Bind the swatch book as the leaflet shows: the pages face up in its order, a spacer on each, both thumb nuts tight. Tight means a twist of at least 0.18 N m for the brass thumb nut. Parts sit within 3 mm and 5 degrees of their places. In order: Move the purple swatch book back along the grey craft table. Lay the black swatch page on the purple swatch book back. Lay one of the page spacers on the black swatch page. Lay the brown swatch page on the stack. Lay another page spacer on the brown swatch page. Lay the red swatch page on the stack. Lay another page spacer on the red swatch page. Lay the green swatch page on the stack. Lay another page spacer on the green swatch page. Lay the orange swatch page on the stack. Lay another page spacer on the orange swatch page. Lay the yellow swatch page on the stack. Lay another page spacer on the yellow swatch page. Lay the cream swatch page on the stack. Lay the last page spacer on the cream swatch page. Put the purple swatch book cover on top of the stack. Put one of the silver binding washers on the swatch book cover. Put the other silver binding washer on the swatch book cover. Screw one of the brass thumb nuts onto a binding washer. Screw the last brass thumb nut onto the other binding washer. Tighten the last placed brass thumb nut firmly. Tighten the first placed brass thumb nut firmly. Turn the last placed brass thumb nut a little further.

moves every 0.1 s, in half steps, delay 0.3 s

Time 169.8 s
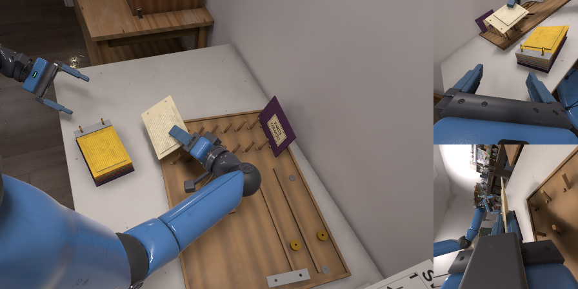C554 R487658374429520567543588519011e472625282 L422668409591537480463549421094e365624344

R410508473482490532500
R426510476483492530500
R449516482486494523500
R475524491491496514500
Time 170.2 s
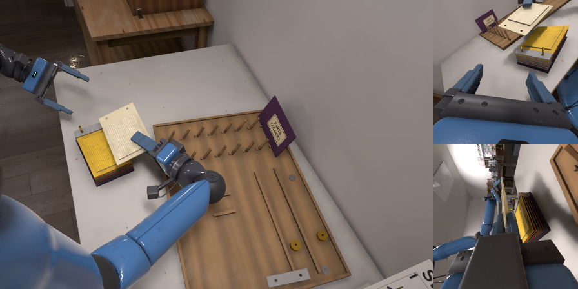C554 R461659368420508560516598508011e461627273 L422668409591537480463549421094e365624344

R492520497
R498510499
R500502500498500499500
hold
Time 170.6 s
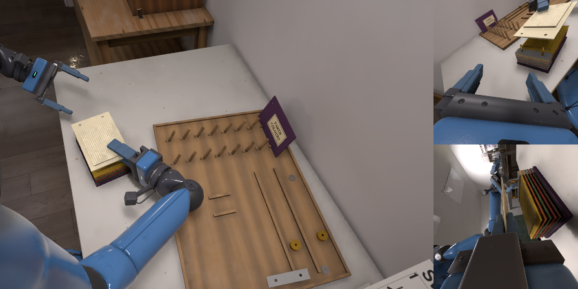C554 R452663364417501556501600499011e460627272 L422668409591537480463549421094e365624344

hold
hold
hold
hold
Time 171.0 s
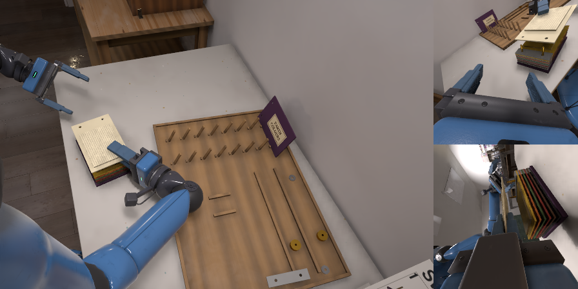C554 R452664364417502556501600498011e460627273 L422668409591537480463549421094e365624344

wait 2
R499504504
R497510509
R496510511
R496508511
R497506508
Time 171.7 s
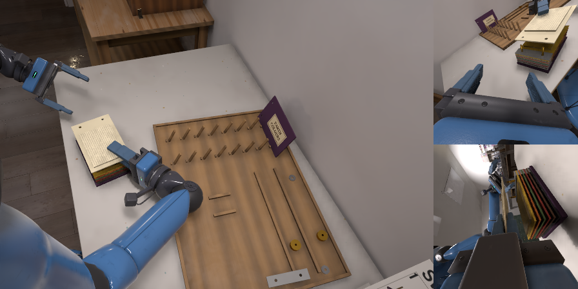C554 R452665365417502556501600498011e461627273 L422668409591537480463549421094e365624344

R499504504
R497506503
R497506503499500497500
R499504502494500494500
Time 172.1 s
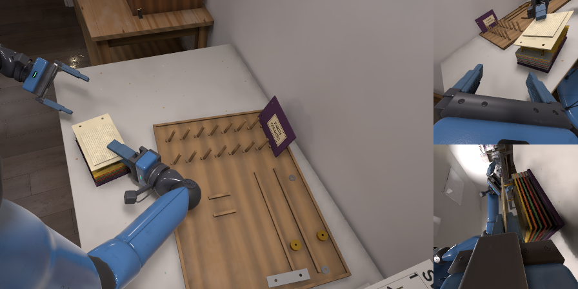C554 R451667367417501556501600499011e462627276 L422668409591537480463549421094e365624344

R499502502488500492500
R500502500488500492500
R501500498493502495500
R502498501496502499500
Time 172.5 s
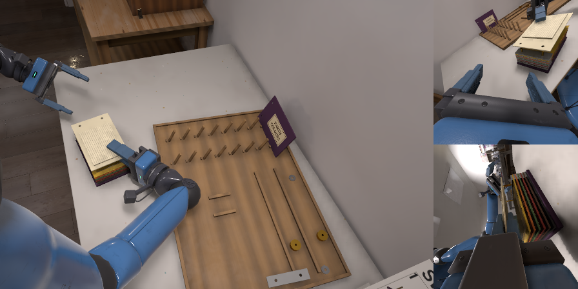C554 R450667368417504556503600496011e462627275 L422668409591537480463549421094e365624344

R502500501498500499500
hold
hold
hold
